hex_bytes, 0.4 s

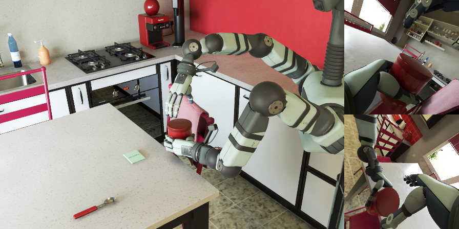R 16 509 1029, 1 100 -1, -51 0 -86, 81, tips 13 -20 98, 18 98 99, 3 99 100, -11 99 96. L 3 618 1034, -7 17 98, 100 0 8, 77, tips 12 6 104, 17 -85 105, 3 -82 106, -11 -84 102. Camera 1758, -2 46 89, 100 4 0

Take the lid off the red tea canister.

7AF84E94A7D782580300080181A8018007F17FC8007F380E8007ED80B8008008018008008003B07EB805808800800800800800800800813802
